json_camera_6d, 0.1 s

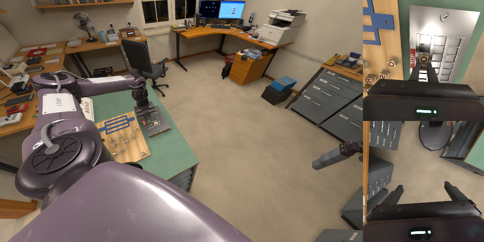R 370 127 260, 0 64 77, -82 -44 37, 110. L -220 -10 803, 0 64 77, 89 -35 29, 18. Base. Head 35 50. Camera 662, 0 -64 -77
{"right": {"position": [0.370, 0.127, 0.260], "rotation": [-0.575, 0.628, -0.525, -0.818, -0.441, 0.369], "gripper": 0.110}, "left": {"position": [-0.220, -0.010, 0.803], "rotation": [-0.456, -0.683, 0.571, 0.890, -0.353, 0.289], "gripper": 0.018}, "base": [0.000, 0.000, 0.000], "head": [0.612, 0.873]}

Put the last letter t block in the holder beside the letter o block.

{"right": {"position": [0.370, 0.127, 0.260], "rotation": [-0.575, 0.628, -0.524, -0.818, -0.441, 0.369], "gripper": 0.110}, "left": {"position": [-0.220, -0.007, 0.806], "rotation": [-0.456, -0.683, 0.571, 0.890, -0.353, 0.289], "gripper": 0.028}, "base": [0.000, 0.000, 0.000], "head": [0.610, 0.873]}
